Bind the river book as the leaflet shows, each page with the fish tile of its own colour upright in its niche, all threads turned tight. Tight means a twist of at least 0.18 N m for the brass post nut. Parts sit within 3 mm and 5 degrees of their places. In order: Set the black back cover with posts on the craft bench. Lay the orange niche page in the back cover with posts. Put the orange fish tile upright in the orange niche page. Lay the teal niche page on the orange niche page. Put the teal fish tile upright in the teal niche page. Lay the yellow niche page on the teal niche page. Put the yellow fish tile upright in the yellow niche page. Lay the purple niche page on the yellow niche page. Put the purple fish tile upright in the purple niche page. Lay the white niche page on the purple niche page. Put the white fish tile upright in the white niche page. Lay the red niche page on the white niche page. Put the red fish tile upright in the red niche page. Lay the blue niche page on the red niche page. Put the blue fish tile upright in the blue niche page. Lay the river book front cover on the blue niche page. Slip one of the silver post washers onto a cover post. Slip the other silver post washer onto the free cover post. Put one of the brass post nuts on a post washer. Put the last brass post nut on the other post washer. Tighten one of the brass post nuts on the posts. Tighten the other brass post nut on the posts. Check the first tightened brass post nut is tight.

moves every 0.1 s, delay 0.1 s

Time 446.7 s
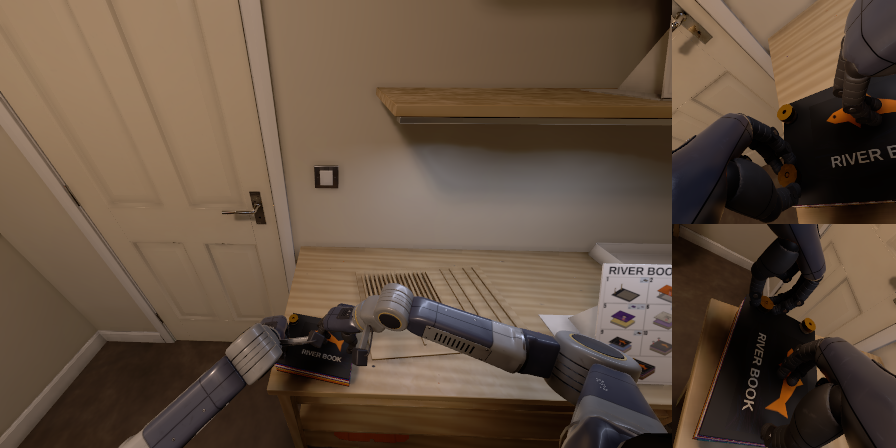C535 R501651331500600500411499545050t514514625i523580625m506580626r490540566l478539559e598601293 L465651328500600500507500400016t517469624i524437625m505438625r490460562l479461555e408627256

L500499500500527500500t499479493i498510497r500500497l500500498
L501499500500527499500t497476491i498511496m501510495l500500498
L502499500500520499500t495474490i498513496m501510495r500499498l500499498
Rm501504501 L502499499t494473488i498514495m501511495r500499498
Lt493473488l500499499
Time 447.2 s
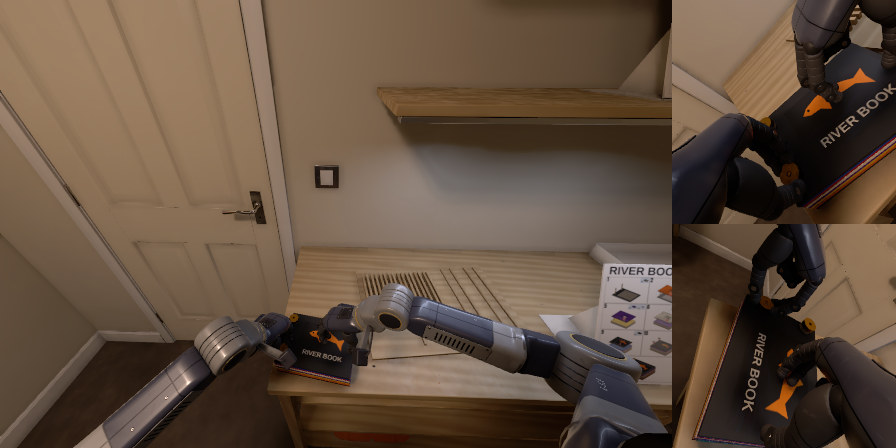C535 R501651331500600500411500546051t515513624i523580625m506579625r490540566l478539559e598601293 L465650328500600500466500406015t522468624i524436625m505440624r490460558l479460552e400621253

Lr499499499l500499499
Rt501497500 L503499499500501500500t492473489
Rm500505501 L503499499500508500500e493492503
L503499499500519500500t491473489r500498499l500499499
L502500500500519500500
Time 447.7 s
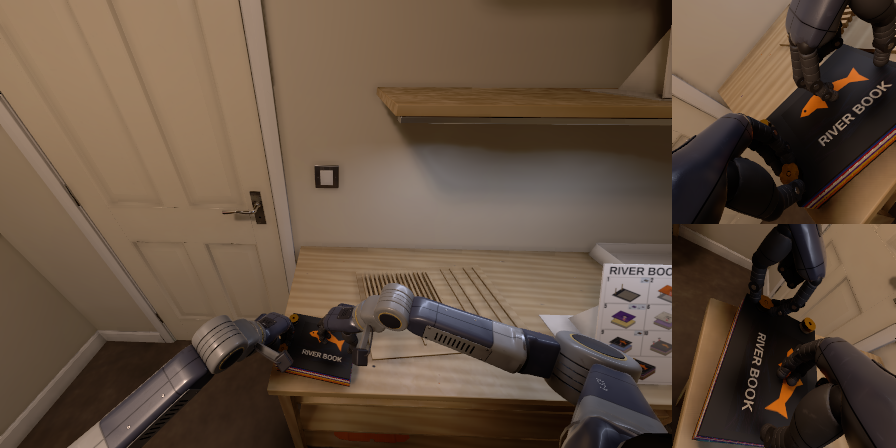C535 R501651331500600500411500546051t515514624i523580625m506579625r490540566l478539559e598601293 L465651328500600500458500409015t521468624i524436625m506440625r490459557l479459551e397618254

hold
L502499499t491473488m500511495
Ri501500501
Rt501497501
Rm500505502 L502500499500508500500t491473489
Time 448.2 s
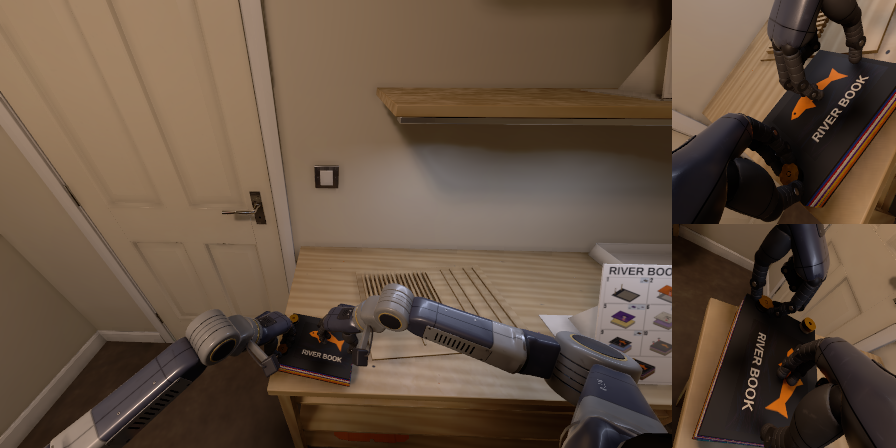C535 R501651331500600500411499546051t515514624i523580625m506580625r490540566l478539559e598601293 L465651328500600500447500415015t519468624i524437625m505440625r490457556l478458551e395616254

Rt501498501 L502500499500519500500
L502499499500519500500t490473489
hold
hold
Rt501497500 Lt490472488i498511497m500513494
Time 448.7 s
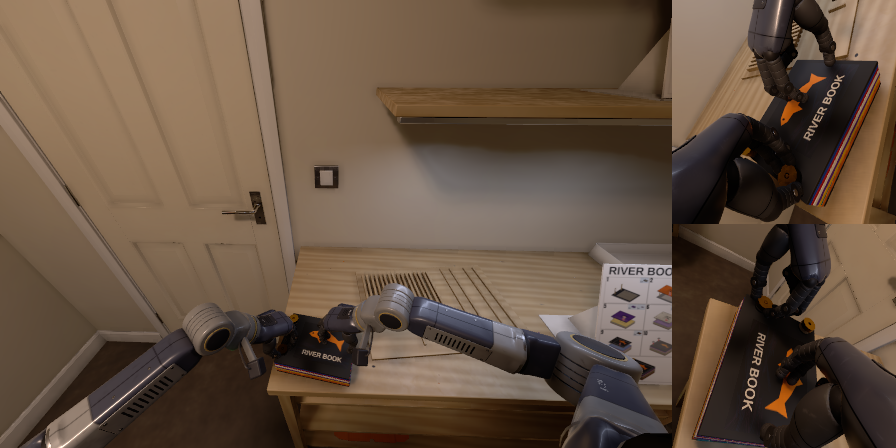C535 R501651331499600500411499546051t515514625i524580626m506581626r490540566l478539559e598601293 L466651328500600500430500428016t518469624i524438624m505438625r490457556l478458551e392613256

Ri500500499m501503501
L500500500500501500500
Lt493480493i499508498m500510496
Rm500502501 Lt498494498i500502499m500503499
Lt500501500i500499500m500499500
Lt500502500i500498500m500498500
L500500500t499503500i500497500m500497500
Lt499505500i500495500m500495500
